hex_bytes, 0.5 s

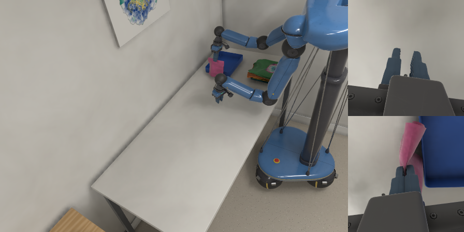R 142 1126 1791, -19 98 -9, 53 17 83, 4. L 120 1223 1422, -5 97 24, 83 -9 55, 20. Base. Camera 2086, -11 68 73, 99 16 0

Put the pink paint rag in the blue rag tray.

7EE9E180E9207FC7F6FED800800800800800800CAA800800800
